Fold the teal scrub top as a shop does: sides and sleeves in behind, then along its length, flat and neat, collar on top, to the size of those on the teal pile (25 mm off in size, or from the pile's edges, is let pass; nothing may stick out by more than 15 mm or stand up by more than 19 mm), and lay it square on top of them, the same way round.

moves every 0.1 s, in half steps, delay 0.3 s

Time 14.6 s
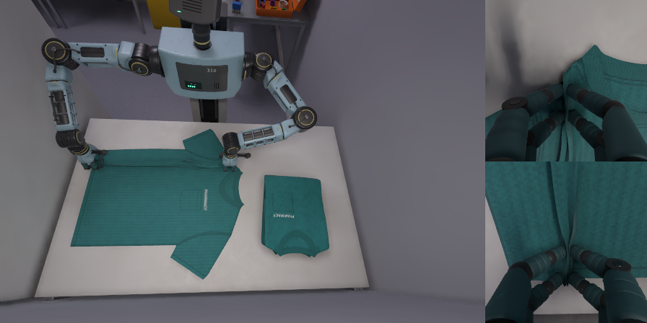C564 R353759361500600500504500400001t518494631i519511631m481509630r481490629e346666427 L505759367500600500504500400000t518507630i519490631m481492632r481508632e576690391

R501456497 L502460495
R501452493498500501500 L500454491
R501448488496500500500 L501448488497500499500
R502442486 L502444486496500500500
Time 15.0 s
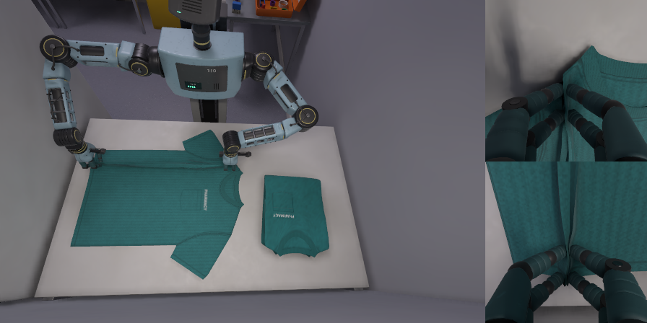C564 R353755360500600500504500400001t518494631i519511631m481509630r481490629e347662427 L506754366500600500504500400000t518507630i519490631m481492632r481508632e577687391

R502438484493500499500e507464506 L502440486494500501500
R503434481491500500500 L503436481491500500500
R502434479489500500500 L502434479489500500500
R503432477489500500500 L502434475488500499500
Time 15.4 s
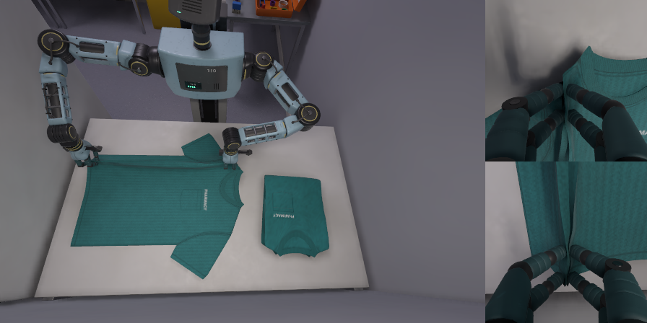C564 R353746358500600497504497400001t518494631i519511631m481509630r481490629e347657428 L506745364500600498504498400000t518507630i519490631m481492632r481508632e578683390

R502432475488500499500 L501434473488500499500
R501436473488500499500 L503436472487500499500
R502442475487500499500 L504442474487500499500
R502458484 L503460483r500459466
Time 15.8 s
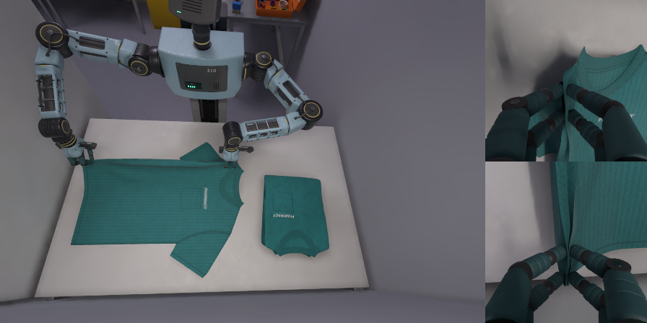C564 R354735354500600492504492400001t518494631i519511631m481509630r481491629e348652430 L506735360501600492504492400000t518507630i519490631m481492632r481508632e578679390

R503476492 L502478490
hold
hold
hold
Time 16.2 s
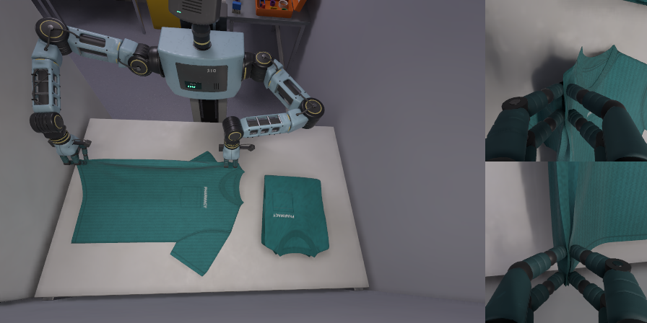C564 R354728350501599486504486401001t518494631i519511631m481510630r481491629e349650431 L506727356501599486504486401000t518507630i519490631m481492632r481508632e577676389

R501498502
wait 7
Rm500463472
R502490499498500501500 L504492498498500501500
R501472488496500500500 L510474489494500501500
R503454477491500500500 L514454476491500500500
R503440468489500500500 L514440467489500500500
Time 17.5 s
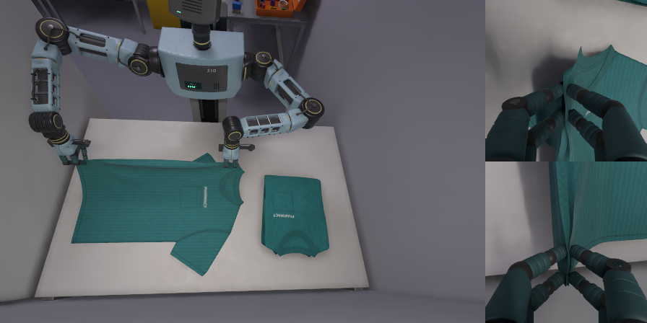C564 R354728350501599486504486401001t518494631i519511631m481510630r481491629e349651431 L506727355501599486504486401000t518507630i519490631m481492632r481508632e577676389

R503432462487500499500e500502491 L509434461487500499500
R503430457487500499500e501502487 L505432456487500499500
R503430453487500499500 L503432453487500499500
R504434450487500499500 L504434450487500499500
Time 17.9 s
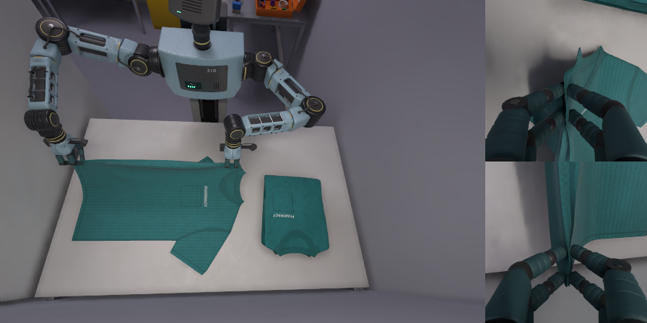C564 R354721346501598482504482402001t518494631i519511631m481510630r481491629e349651431 L507720351501598482504482402000t518507631i519490631m481492632r481508632e578673389

R503436448487502499500 L504436450487500499500
R503440448487502499500 L506440449487500499500
R504444450487500499500 L504446450487500499500
R503450453489500500500r500534475 L504452450489500500500e485476491
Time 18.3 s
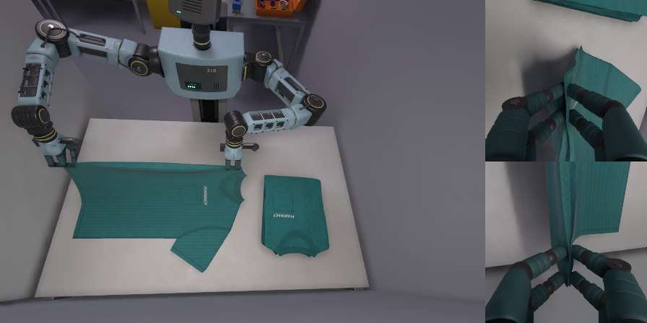C564 R354710337501597475504475403001t518494631i519511631m481510630r481491629e349651427 L508709343501597475504475403000t518507631i519490631m481492632r481508632e576669388

R504458455489500500500 L504460455491500500500
R504466459 L504466459491500500500
R504474465494500501500 L505474467
R504480474 L504482474
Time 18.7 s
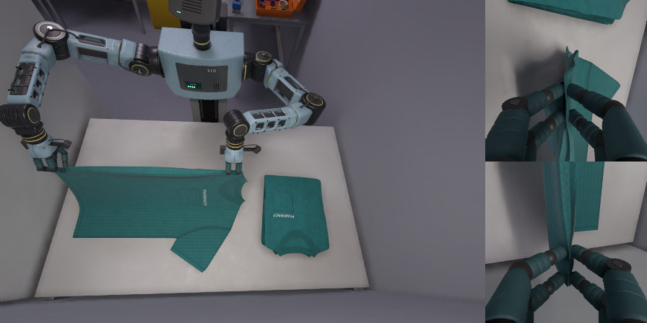C564 R354701329501595469503469405001t518494631i519511631m481510630r481491629e351647422 L508701334501595469504469405000t518507631i519490631m481492632r481508632e573665386

R503486483496500500500 L503488483
hold
hold
hold
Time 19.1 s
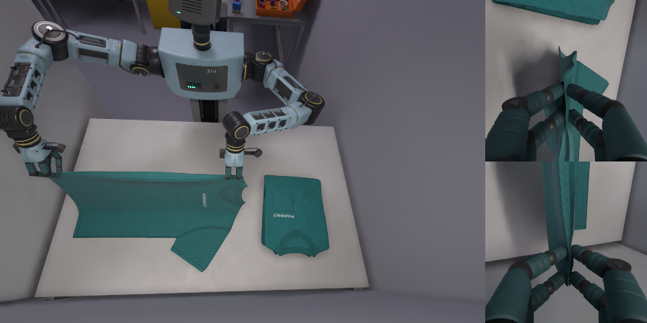C564 R355697323501594467503467406001t518494631i519511631m481510630r481492629e354644418 L508697328502594467503467406000t518507631i519490631m481492632r481508632e571663385

hold
hold
hold
R502496505
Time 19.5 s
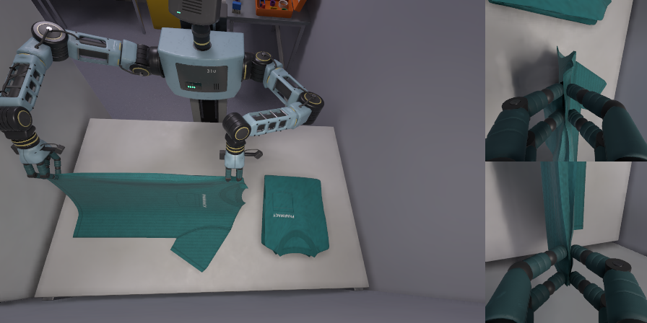C564 R355697322502594466503466406001t518494631i519511632m481510630r481492629e354644418 L508696328502594466504466406000t518507631i519490631m481492632r481508632e571663385

hold
hold
hold
hold
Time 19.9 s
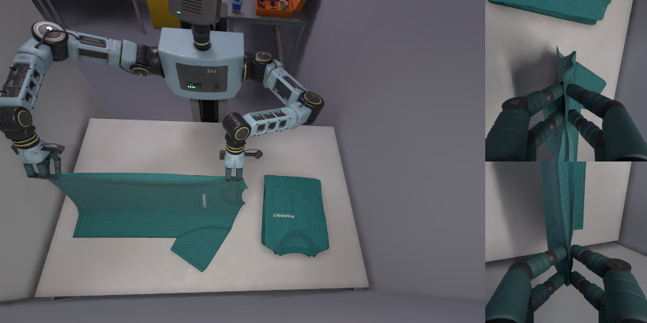C564 R355697322502594466503466406001t518494631i519511632m481510630r481492629e354644418 L508697328502594466504466406000t518507631i519490631m481492632r481508632e571663385

hold
hold
hold
R503508507 L501510506
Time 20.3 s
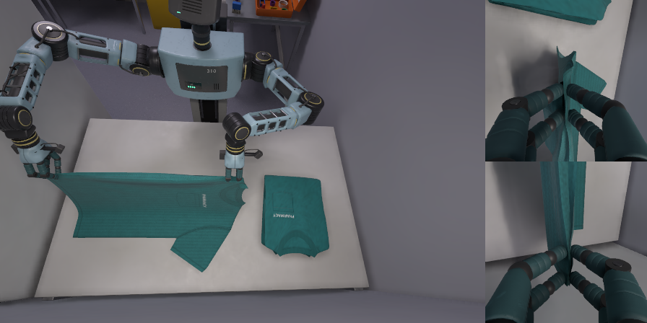C564 R355697322502594466503466406001t518494631i519511632m481510630r481492629e354644418 L508697328502594466504466406000t518507631i519490631m481492632r481508632e571663385

R502520510 L500522509
R501530513503500501500 L501532513
R500536515 L502538514
R501540517 L501540517503500501500
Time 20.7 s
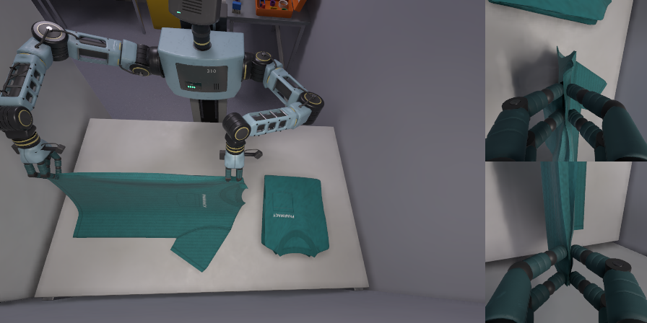C564 R355698323502594466503466406001t518494631i519511632m481510630r481492629e353645419 L508698328502594466503466406000t518507631i519490631m481492632r481508632e571664385

R501542522502500499500 L503542521
R501544526503500501500e491516509 L501544526504500500500
R500546530504500500500e490516513 L500546530504500500500
R501546537504500500500 L501548537504500500500
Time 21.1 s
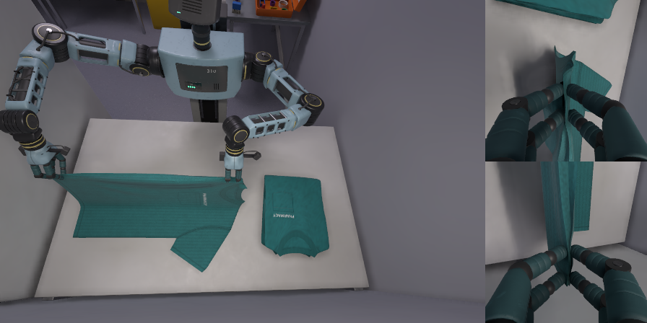C564 R355704325501594467503467406001t518494631i519511632m481510630r481492629e352648420 L508705330501594467504467406000t518507631i519490631m481492632r481508632e573667386

R501546541506500499500 L503548540504500500500
R502546548507500501500 L501548546507500501500
R501546550507500501500 L501548550507500501500
R502548554507500501500 L501550552509500500500
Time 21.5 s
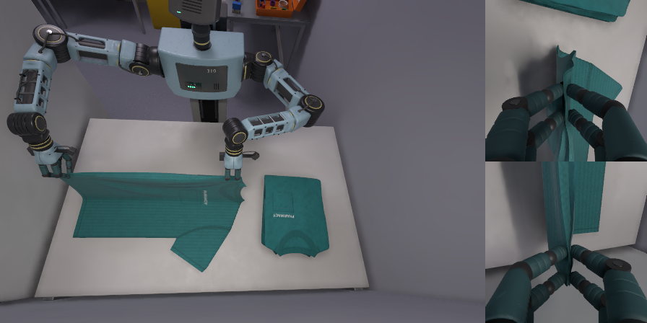C564 R354712330501595469503469405001t518494631i519511631m481510630r481492629e350652423 L508712335502595469504469405000t518507630i519490631m481492632r481508632e575670387

R500550555509500500500 L500550555509500500500
R501550556509500500500 L500550555
R499550557509500500500 L500552555507500501500
R499552557 L500552555507500501500
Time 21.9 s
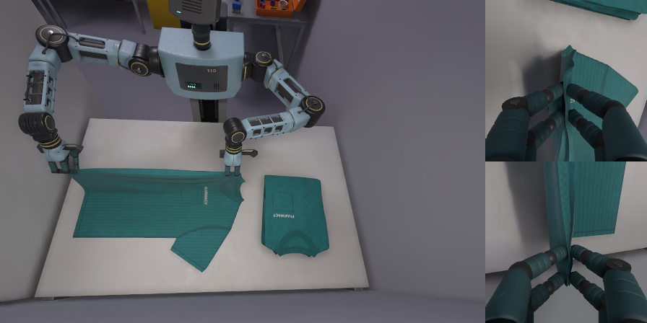C564 R354721338501596473504473404001t518494631i519511631m481510630r481491629e348654428 L507721343501596474504473404000t518507630i519490631m481492632r481508632e577673389

R499552557506502499500 L500552555509500500500
R499552557506502499500 L501552556
R499550557509502500500 L501552556506502499500
R499548557509500500500 L502550558506502499500
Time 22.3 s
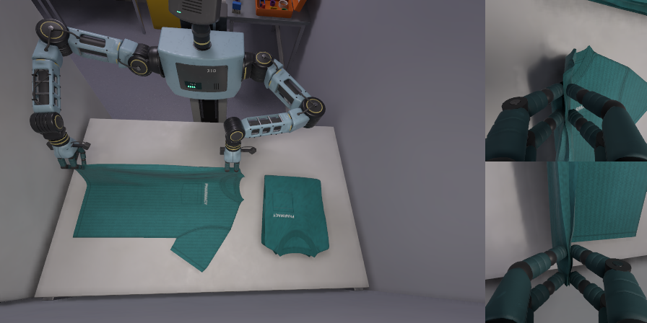C564 R354729346501597477504477403001t518494631i519511631m481510630r481491629e349651432 L507729352501597477504477403000t518507630i519490631m481492632r481508632e579677390

R500548559509500500500 L502550558509500500500
R500546559 L500548559509500500500e506516508
R500546559507500501500 L499548557507500501500
R499544557507500501500 L499546557507500501500
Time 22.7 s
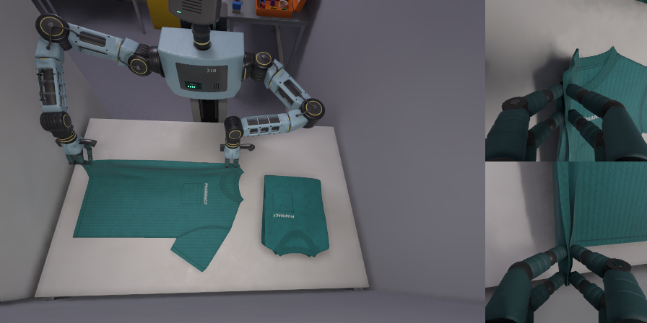C564 R354738356501598481503481402001t518494631i519511631m481510630r481491629e350648434 L507738361501598481503481402000t518506630i519490631m481492632r481508632e580681392

R499542557509500500500 L501544556507500501500
R499540557509500500500 L501540556507500501500
R499538557 L500538555507500501500t500473482
R499534555506500499500 L500534555506500499500
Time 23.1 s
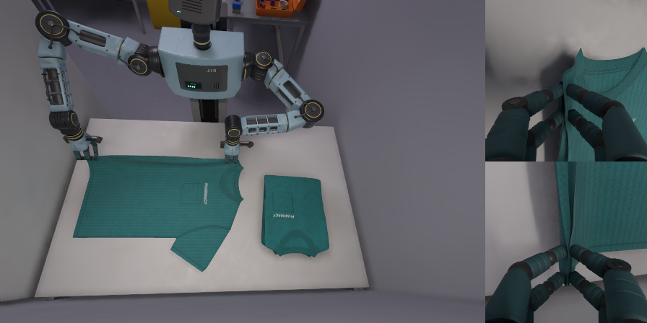C564 R353745365501599485504485401001t518494631i519511631m481510630r481491629e350646435 L507745370501599485504485401000t518506630i519490631m481492632r481508632e581684394

R500530553506500499500 L500530555506500499500
R499524551506500499500 L500526553506500499500
R501522550507500501500 L501524550
R502520548 L502522548504500500500
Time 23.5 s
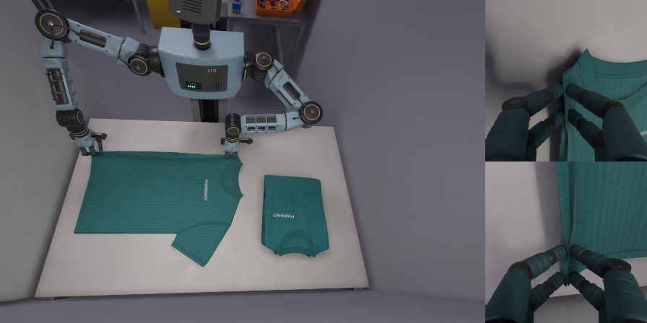C564 R353752373501599488504488401001t518494631i519511631m481510630r481491629e351644436 L506751379501599488504488401000t518506630i519490631m481492632r481508632e581687395

R501518546 L501518546504500500500
R501514541504500500500 L501516541504500500500
R501510537 L499512538
R499506527 L501508526503500501500
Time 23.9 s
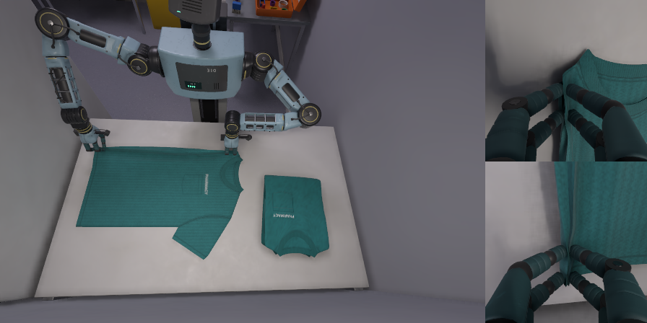C564 R353755381500600491504491400001t518494631i519511631m481510630r481491629e352643437 L506755387501600491504491400000t518506630i519490631m481492632r481508632e581690396

hold
hold
hold
hold
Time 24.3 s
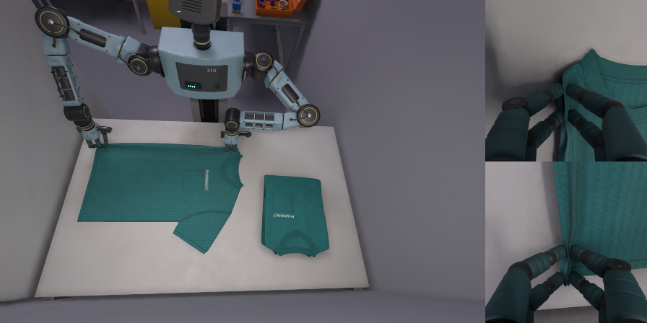C564 R353757386501600493504492400001t518494631i519511631m481510630r481491629e352642437 L506757391500600493504493400000t518506630i519490631m481492632r481508632e581691397

hold
hold
hold
R500500500
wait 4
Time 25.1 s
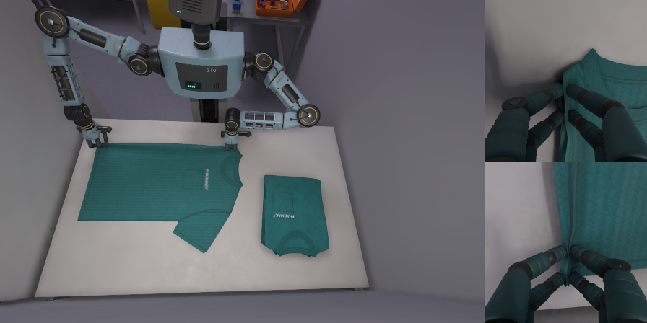C564 R353757386501600493504493400001t518494631i519511631m481510630r481491629e352642437 L506757391500600493504493400000t518506630i519490631m481492632r481508632e581692397

Rt500526482i500461471m500465474r500533476 Lt500475483i500539471m500539469r500461468
Rt500511492i500476485m500479487r500518489 Lt500489493i500523486m500523485r500476484
Rt500487499i500505498m500507499r500492500 Lt500513500i500494498m500493498r500507497
Rt500474500i500523500m500523501r500476502 Lt500527501i500477500m500475499r500525499
Rt500471501i500527501m500527501r500473502 Lt500529501i500472501m500471500r500529500
Rt500479501m500523501r500477502 Li500476501m500475500r500526500
Rt500492500i500510500m500510500r500490500 Lt500507500i500489500m500489500r500511500
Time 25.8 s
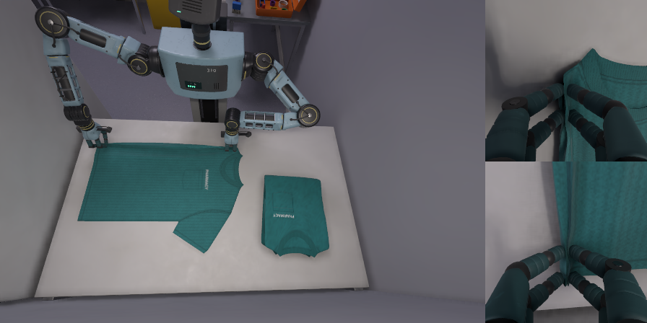C564 R352757386501600493504493400006t518489630i519510629m481511629r481489629e352642437 L506757391500600493504493400005t518511630i519490629m481490630r481510630e581692397

Rt501500500 Li500497500m500498500
Rt500502500r500501500 Lt500498500r500499500
Rm500499500 Li500501500
Lr500499500
